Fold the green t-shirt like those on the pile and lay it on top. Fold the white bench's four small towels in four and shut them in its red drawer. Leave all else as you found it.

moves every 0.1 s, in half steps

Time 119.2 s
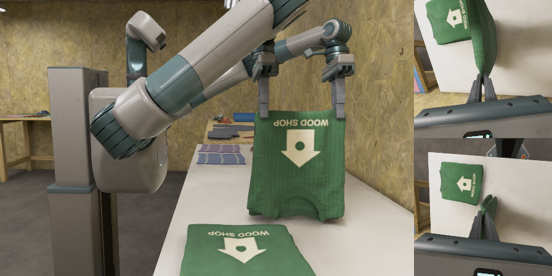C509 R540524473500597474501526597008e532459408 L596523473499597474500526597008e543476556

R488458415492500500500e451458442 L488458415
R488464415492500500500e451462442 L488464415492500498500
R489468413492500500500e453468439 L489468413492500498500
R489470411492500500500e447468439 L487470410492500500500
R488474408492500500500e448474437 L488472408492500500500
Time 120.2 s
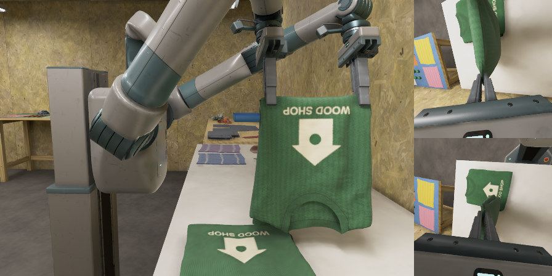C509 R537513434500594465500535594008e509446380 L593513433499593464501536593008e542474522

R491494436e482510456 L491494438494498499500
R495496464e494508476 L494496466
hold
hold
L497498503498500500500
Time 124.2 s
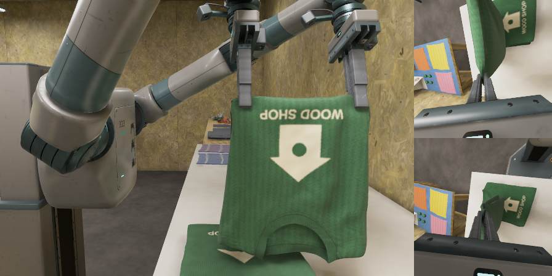C509 R515513396499593462501538593008e486447345 L571512395500593462500538593008e521474487

B464446499
B464448499
B466450499
B469455499
B474461499
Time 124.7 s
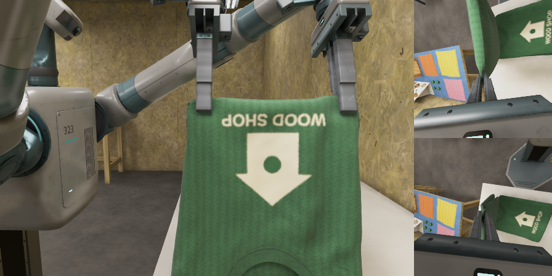C509 R495513368499593463501537593008e467447318 L551512367500593463501537593008e502474459

B478468500
B484476500
B490485500
hold
hold
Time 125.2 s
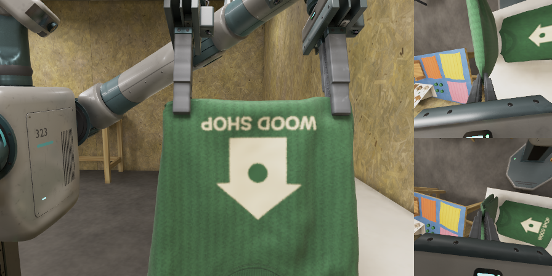C509 R489513359499593462501538593008e459447307 L545513358500593463501537593008e495475448

hold
hold
hold
hold
hold
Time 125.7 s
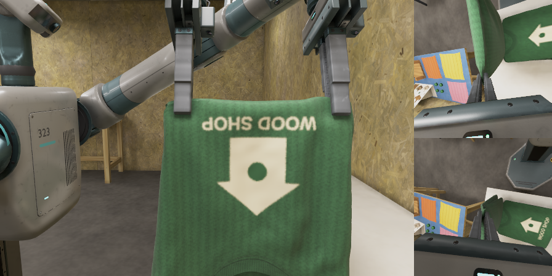C509 R489513359499593462501538593008e459447306 L545512358500593462501538593008e495474448

hold
hold
L497498503
hold
hold
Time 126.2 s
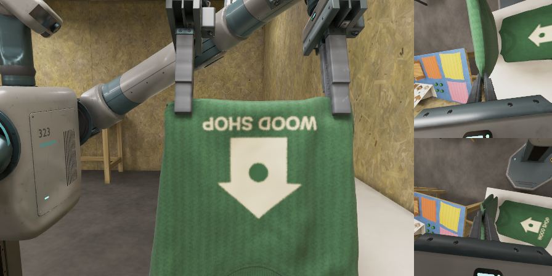C509 R489513360499593462501538593008e459447306 L545513359500593462501538593008e495474448

hold
hold
hold
hold
hold
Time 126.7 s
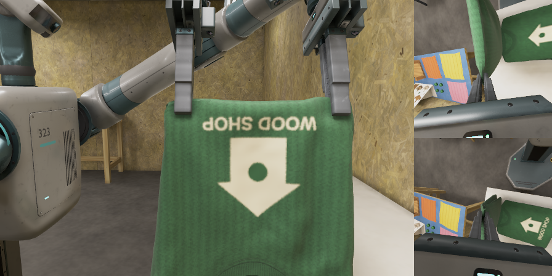C509 R490513360499593462501538593008e459447306 L545513359500593462501538593008e495474448

hold
hold
hold
hold
hold
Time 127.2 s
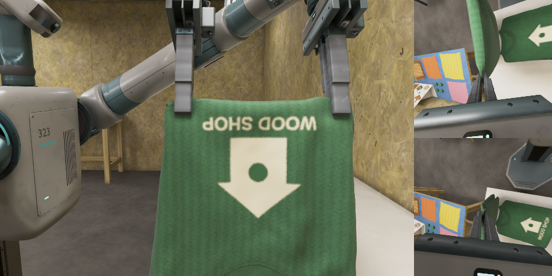C509 R489513360499593462501538593008e459447306 L545513359500593462501538593008e495474448

hold
hold
hold
hold
hold
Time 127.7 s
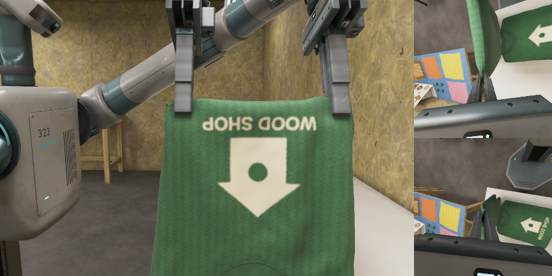C509 R489513360499593462501538593008e459447306 L545513359500593462501538593008e495474448

hold
hold
hold
hold
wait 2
R499508512 L499508514
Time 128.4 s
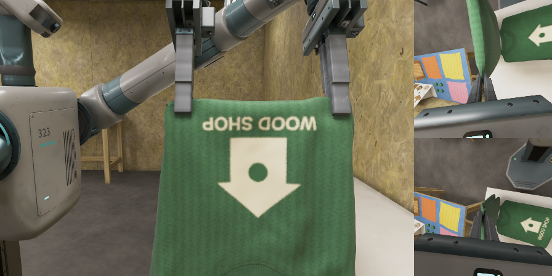C509 R489513360499593462501538593008e459447306 L545513359500593462501538593008e495474448

R502520525 L502520525
R504536540 L504534540
R506544551 L506544551500502500500
R504548557e536504546 L504548559
R502548558500500498500 L503548561
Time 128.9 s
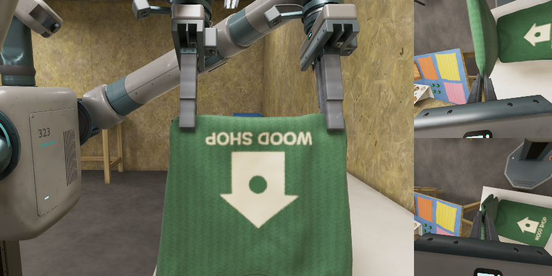C509 R491520367499593462501538593008e464448313 L547520366500593463501537593008e498477459

R500548560 L499546562498500500500
R499548562 L499546562e515520574
R500546564498502500500 L499544564498500501500e512520575
R500546564 L500544564498500501500e511524571
R500544564496500499500 L500544566496500501500e511526573
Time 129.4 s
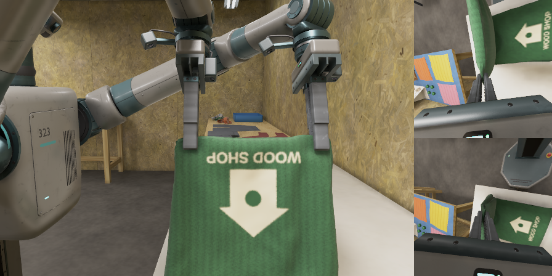C509 R491530380499592461502539592008e471449326 L547530379500592461501539592008e501481475

R499546564 L500546564
R499546562498500501500 L499544564
R499546562498500501500e533516572 L497546561496500501500
R500548558 L498548559
R500548558498500500500 L500550558
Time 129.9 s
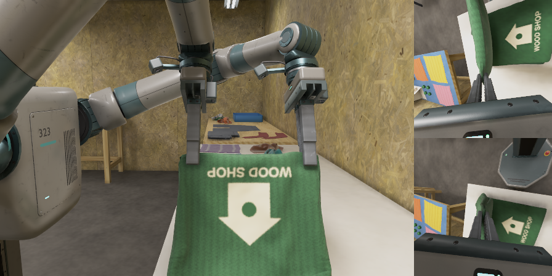C509 R491541393499591459501541591008e478451342 L547541392499591459501541591008e501487491

R498550557498500500500 L498550557498500500500
R499552555496500499500 L499552555498500500500
R499554553e526530570 L499552555496500499500
R499554553e524532570 L499552553e495536552
R499554553498500500500e522532569 L501554554496500501500e496536550
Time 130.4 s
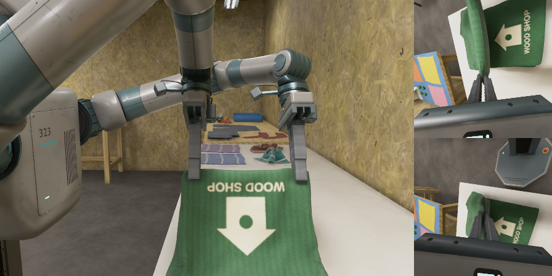C509 R491552405499590457502543590008e483457357 L547552404500590457501543590008e500494504

R499554553498500500500 L500554551
R500554551496500499500 L500556551
R500556551 L500556551498500500500
R500556549498500500500 L500554551498500500500
R498556549498500500500 L498556551498500500500
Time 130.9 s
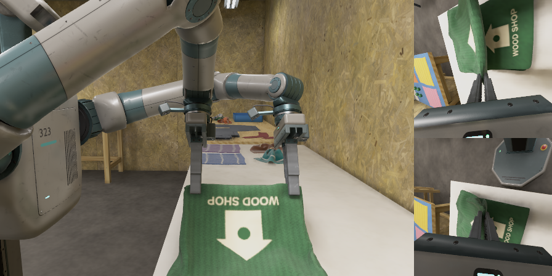C509 R492564417499589455502545589008e487465372 L547564416500589455501545589007e498501515

R498556549e513544565 L498554549496500501500
R498556549498500500500 L498556549
R500556548 L500556549
R500558548498500500500 L499558547498500500500e487536536
R500558548498498500500e521572549 L500558548498500500500
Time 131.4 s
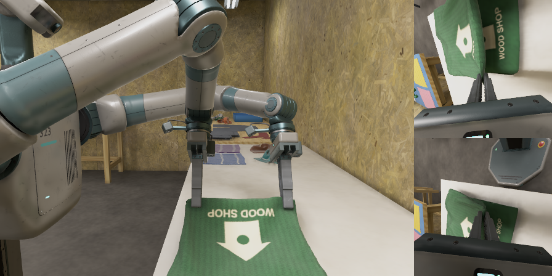C509 R492576427499588453502547588008e489474385 L548576427499588453501547588007e495510524

R499560547e532592539 L499558547
R499560547498500500500e533600533 L500558548498500500500
R499558545e523592539 L500558543
R499548537e514572534 L499550537498500500500
R497536528e508554527 L497536528
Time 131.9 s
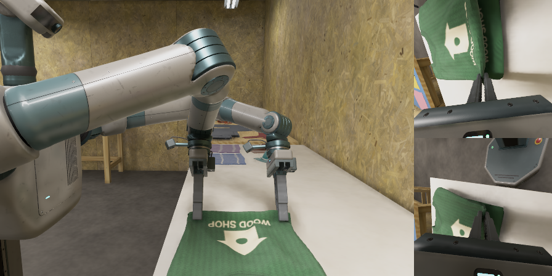C509 R492589437499587451502549587008e494492394 L548589436499588452501548588007e492517531

R498520516e505532514 L498520518
Re502518507
hold
hold
hold
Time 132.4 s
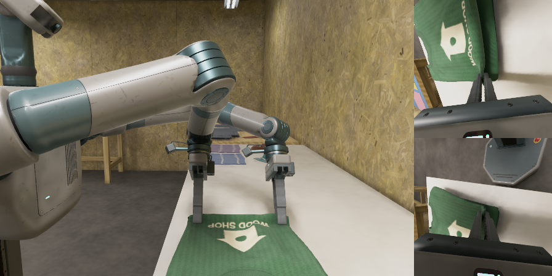C509 R492592439499587452502548587008e495496395 L548592439499587451501549587007e491519533

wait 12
R497500505 L499500506
R498502510500500500506 L498500510500500500507
R498500508
R498496500500500500515 L498496501500500500516
R499492489 L499490489
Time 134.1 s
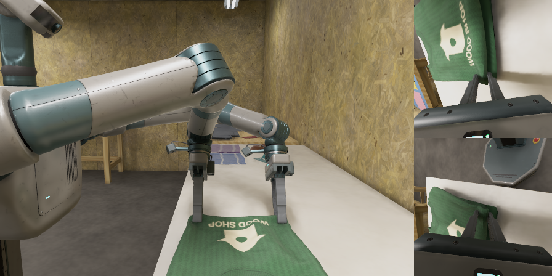C509 R492592441499587451502549587030e494496396 L548592440499587451501549587030e491519534

R498490485 L498490485502500500500
R498488500511500499500 L498488500511500499500
R499488520519500499500 L499488520519500499500
R500486535527500499500 L500484535525500498500
R500482541529500499500 L500480541529500499500
